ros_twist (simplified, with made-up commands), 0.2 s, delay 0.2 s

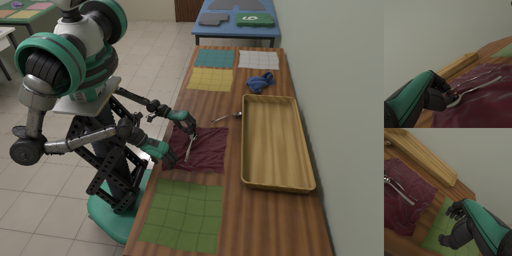R 334 -203 901, 9 1 -100, 100 0 9, 50, tips 15 14 124, 21 79 125, 4 79 125, -13 80 122, -28 81 110. L 391 66 824, 54 -20 -81, -82 9 -57, 0, tips 16 -42 123, 21 -57 125, 4 -57 124, -13 -61 122, -28 -55 110. Base. Camera 575 -858 1680, -14 74 -66, 99 15 -3

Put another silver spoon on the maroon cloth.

right_twist: {linear: {x: 0.000, y: 0.000, z: 0.000}, angular: {x: 0.00, y: 0.00, z: 0.00}}
right_gripper: {position: 0.050}
right_thumb: {thumb_x: 0.000, thumb_y: 0.000, thumb_z: 0.000}
right_index: {index_x: 0.000, index_y: 0.000, index_z: 0.000}
right_middle: {middle_x: 0.000, middle_y: 0.000, middle_z: 0.000}
right_ring: {ring_x: 0.000, ring_y: 0.000, ring_z: 0.000}
right_little: {little_x: 0.000, little_y: 0.000, little_z: 0.000}
left_twist: {linear: {x: 0.002, y: -0.001, z: -0.020}, angular: {x: 0.04, y: -0.02, z: -0.03}}
left_gripper: {position: 0.000}
left_thumb: {thumb_x: 0.000, thumb_y: 0.000, thumb_z: 0.000}
left_index: {index_x: 0.000, index_y: 0.000, index_z: 0.000}
left_middle: {middle_x: 0.000, middle_y: 0.000, middle_z: 0.000}
left_ring: {ring_x: 0.000, ring_y: 0.000, ring_z: 0.000}
left_little: {little_x: 0.000, little_y: 0.000, little_z: 0.000}
cmd_vel: {linear: {x: 0.000, y: 0.000}, angular: {z: 0.00}}
